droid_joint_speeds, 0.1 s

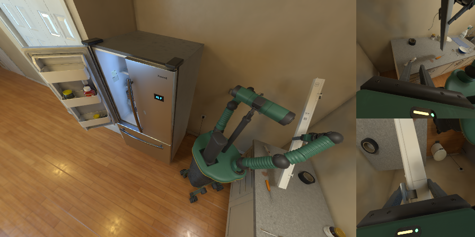R joints 86 25 104 59 -9 97 -45, 454 -241 1391, 42 37 -83, -77 62 -11, 72. L joints 46 9 26 78 51 95 91, 478 146 1337, 24 -78 -58, -96 -29 -1, 26. Torso joints 628. Base. Camera -712 -383 2131, 29 63 -72, 94 -34 8

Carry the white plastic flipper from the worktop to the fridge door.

[-0.78, 0.03, -0.25, -0.33, 0.24, 0.01, 0.28, 0.43, 0.00, 0.01, 0.00, -0.01, 0.00, 0.00, 0.00, 0.77, 0.000, 0.000, 0.000, 0.00]
